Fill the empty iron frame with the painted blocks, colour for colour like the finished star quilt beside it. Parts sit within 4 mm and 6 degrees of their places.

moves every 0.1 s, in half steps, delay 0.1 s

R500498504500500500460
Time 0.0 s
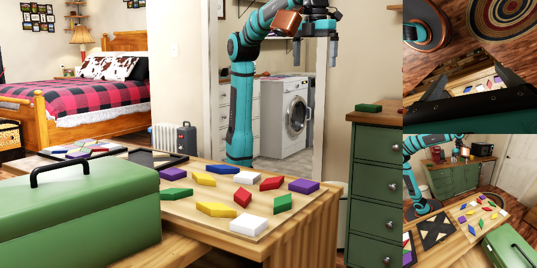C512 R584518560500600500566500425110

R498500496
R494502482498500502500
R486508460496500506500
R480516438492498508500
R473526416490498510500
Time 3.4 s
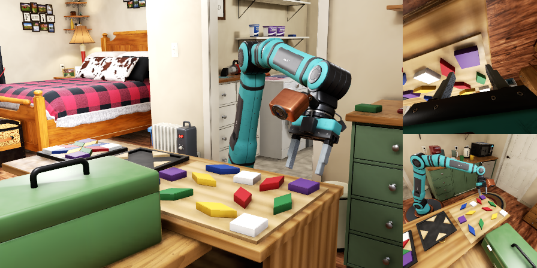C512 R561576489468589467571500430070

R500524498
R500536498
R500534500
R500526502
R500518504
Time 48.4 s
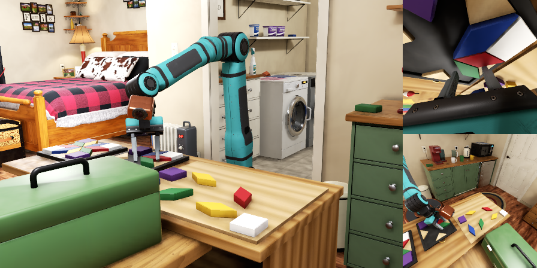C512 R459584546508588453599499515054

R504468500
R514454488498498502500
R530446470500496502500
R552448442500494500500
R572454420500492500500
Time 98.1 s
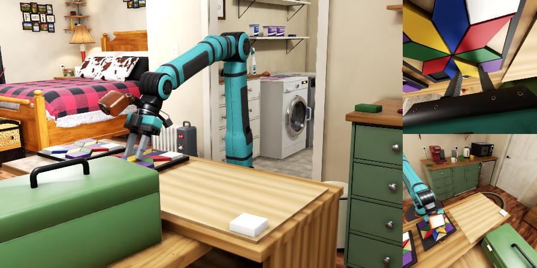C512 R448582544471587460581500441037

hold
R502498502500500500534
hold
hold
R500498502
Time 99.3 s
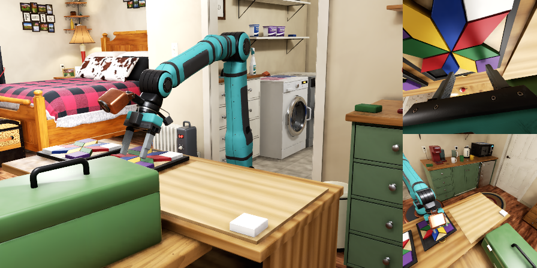C512 R449578542471587460581500441071

R563464410
R571472398
R573478394
R575484394
R575486394
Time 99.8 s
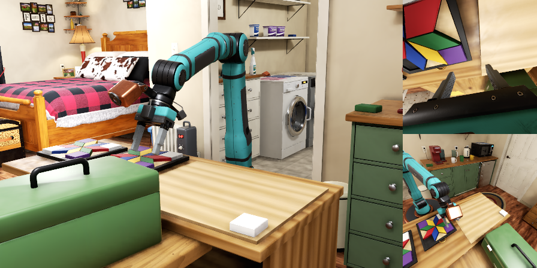C512 R463571522470587460580500441071

R575488394
R575488394
R575490394
R575494394
R573496394
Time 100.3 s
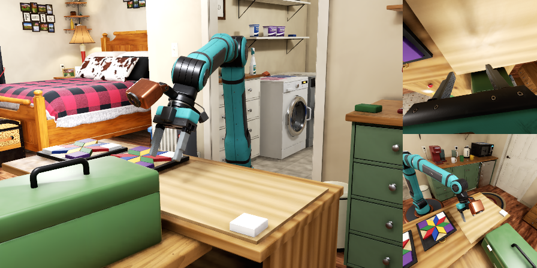C512 R479570498471587460580500441071

R573498394
R575498394
R575500394
R575502394
R575504394
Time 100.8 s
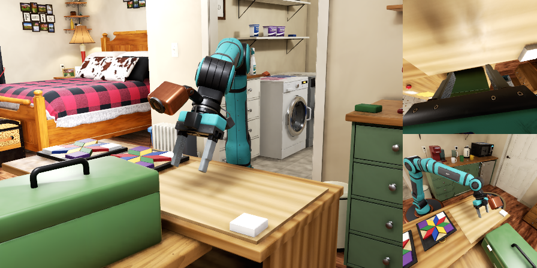C512 R495570475471587460580500441071

R575506394
R573508394
R573512394
R571516396
R567522406
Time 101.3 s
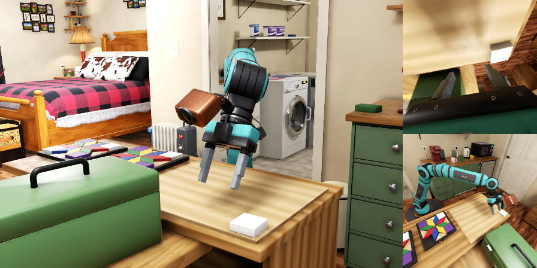C512 R511572451471587460580500441071

R556526420
R542528442
R526526464498500500500
R512518484
hold
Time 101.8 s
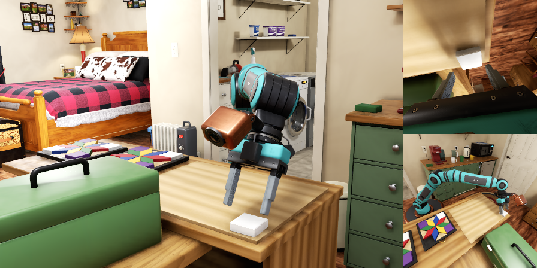C512 R521579436471587460580500441071

hold
hold
R502504504
R502514504498498502500
R500518504
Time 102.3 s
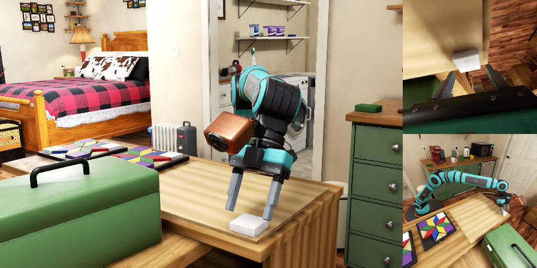C512 R522581436471587460581500441071

R500516504
R500506504500500500500
hold
hold
R500496502500500500460
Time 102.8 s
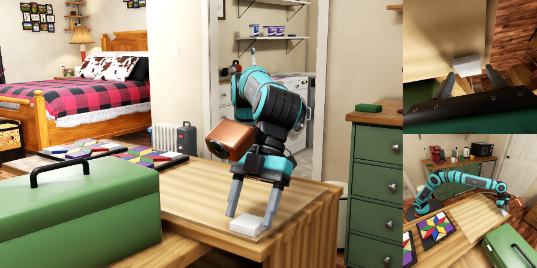C512 R522583436470586459581500441071

R500496502500500500460
R500496502500500500460
R500496502500500500490
R500494504500500500490
R500482504500500500490
R498468506
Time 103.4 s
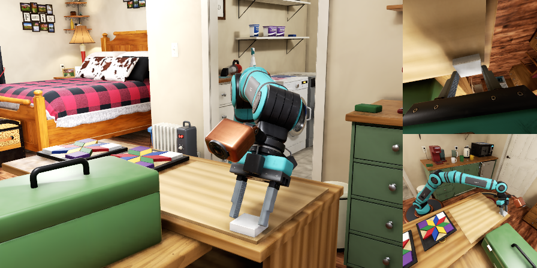C512 R522583436470586459581500441053

R486454520
R472450538
R448456568
R429466590
R415476605
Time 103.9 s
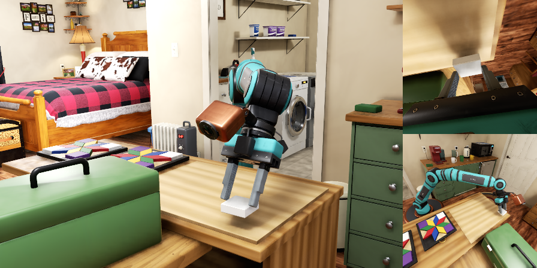C512 R514575445470586459581500441053

R413480609
R413486611
R415488609
R413490609
R413490609
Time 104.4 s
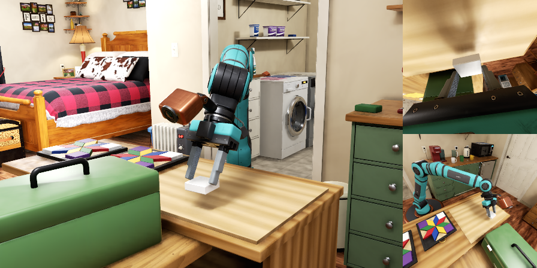C512 R495572468470586459581500441053

R413492609
R413494611
R413494611500502500500
R415496611
R415496609
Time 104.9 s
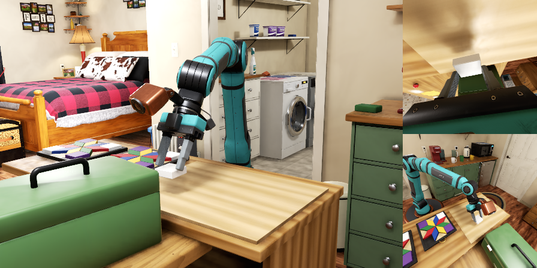C512 R477571492470586459581500441053

R413496609
R413498609
R413498611
R413500609
R413500609
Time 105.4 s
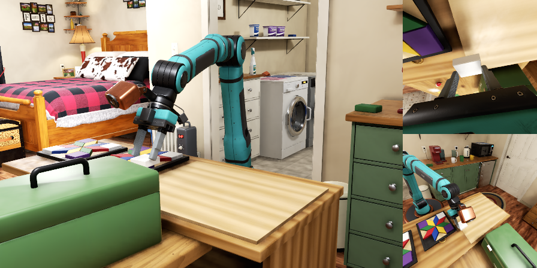C512 R458571516470586459581500441053

R413504609
R413504609
R413506611
R415508607
R421512600
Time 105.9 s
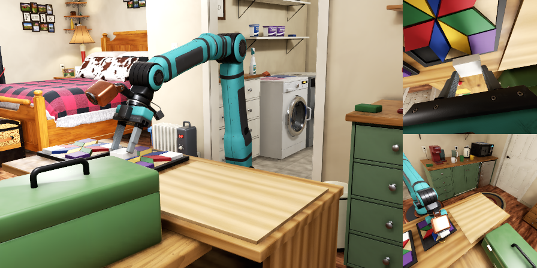C512 R439573539471586459581499441053

R431514588
R448518568
R464518548
R482512526
hold
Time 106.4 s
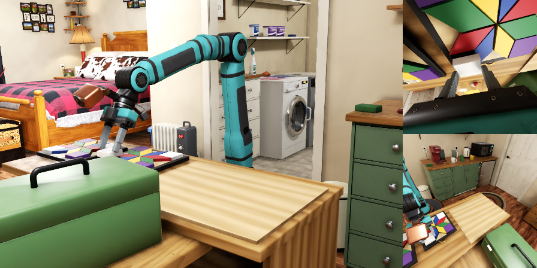C512 R428577553470586459581500441053

R500500504
hold
hold
R502500502
R502504502
R502508502
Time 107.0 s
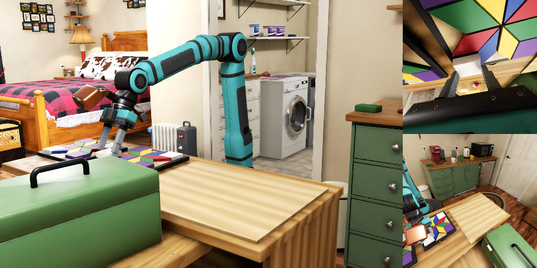C512 R428578553470586459581500441053

R500510502
R500510502
R500510502
R502510502
R502508502
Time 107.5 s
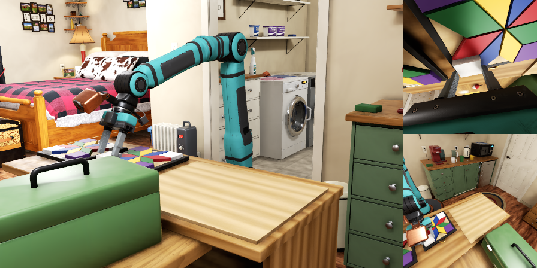C512 R428581553470586459581500441053

R502506502
hold
hold
hold
R500498502500500500515
hold
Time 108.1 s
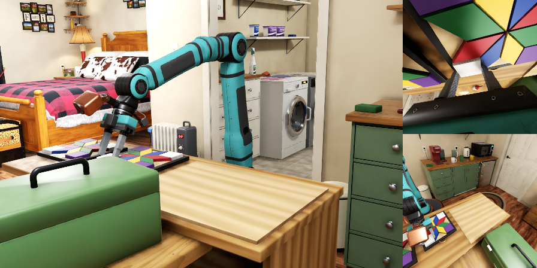C512 R428582553470586459581500441053

hold
hold
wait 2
R502484500500500500522
R502468502
R508452510
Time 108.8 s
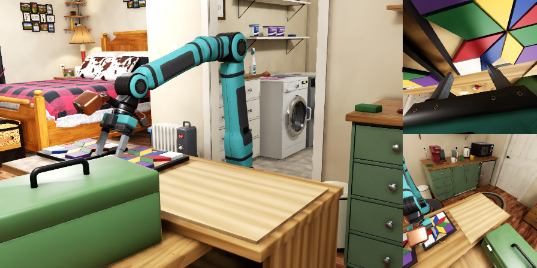C512 R428580553470586459581500441090

R516442520502502500500
R526434534
R536428544502502498500
R544424556502500498500
R550422564502502498500
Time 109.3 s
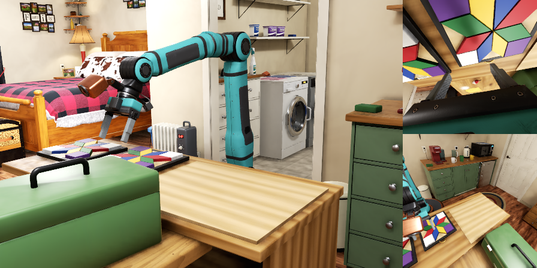C512 R433567560471587461580500440090

R556424570504502498500
R558428574
R560436574504500496500
R558444572
R552456564
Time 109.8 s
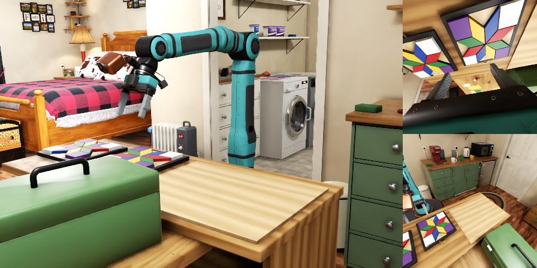C512 R445552575472588463580500439090

R544466556502502498500
R534478544
R526486532
R516492520
hold
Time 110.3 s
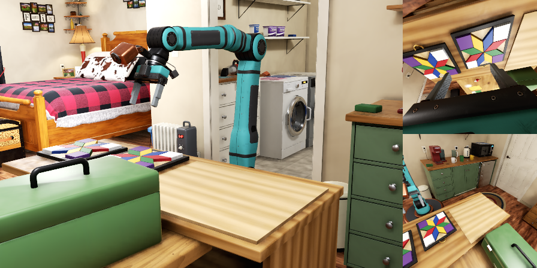C512 R453547584472589464579500439090

hold
hold
hold
hold
hold
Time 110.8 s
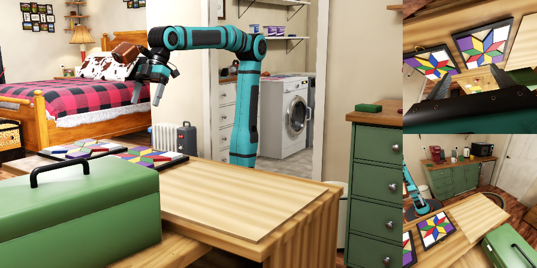C512 R453547585472589464579500439090

hold
hold
hold
hold
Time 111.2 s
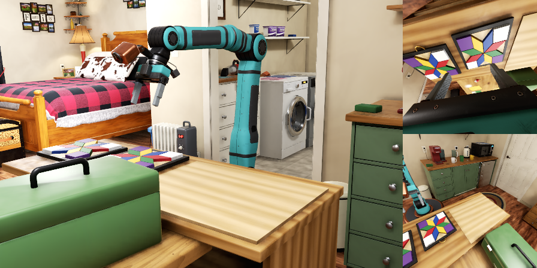C512 R453547585472589464579500439090

hold
hold
hold
hold
hold
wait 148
done
